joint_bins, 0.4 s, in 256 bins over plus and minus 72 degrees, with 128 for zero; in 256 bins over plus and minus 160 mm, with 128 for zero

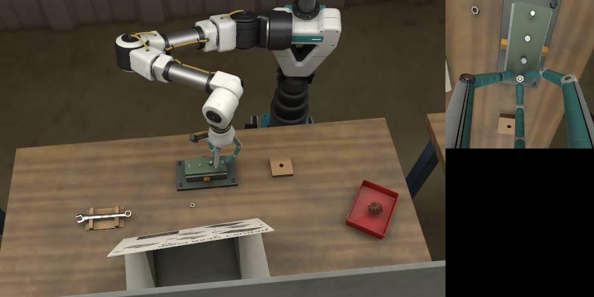R joints 120 66 -95 130 108 -96 -102, 472 -265 76, -1 0 -100, -98 22 1, 21, tips 0 -17 200, 15 9 200, -14 8 199. Torso joints 247. Base. Camera 1268 -207 1423, -53 -4 -85, -4 100 -2

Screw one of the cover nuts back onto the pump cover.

125 128 132 128 128 126 95 12 128 134 128 122 125 128 133 126 128 128 128 128 128
